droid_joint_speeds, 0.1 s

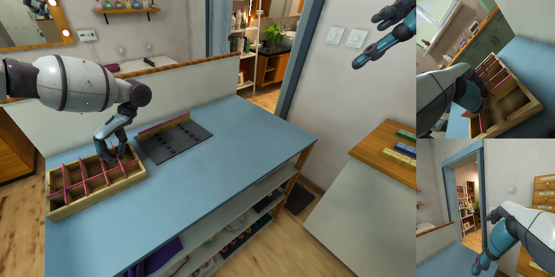R joints 80 53 -12 133 42 -91 77, 680 -279 1328, 62 38 -69, 77 -48 42, 119, tips 21 -14 152, 30 130 154, 6 130 155. L joints 134 47 -128 89 104 -108 163, 652 414 923, -22 -8 -97, 66 -75 -9, 0, tips 21 -48 152, 30 -67 154, 5 -67 154. Torso joints 434. Base. Camera 222 11 1399, 77 10 -63, 13 -99 0

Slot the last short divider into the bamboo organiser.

[0.00, 0.00, 0.00, 0.00, 0.00, 0.00, 0.00, 0.00, 0.000, 0.000, 0.000, 0.000, 0.000, 0.000, 0.000, 0.000, 0.000, -0.06, 0.00, 0.00, -0.02, -0.03, 0.04, 0.00, 1.00, 0.000, 0.000, 0.000, 0.000, 0.000, 0.000, 0.000, 0.000, 0.000, 0.000, 0.000, 0.000, 0.00]
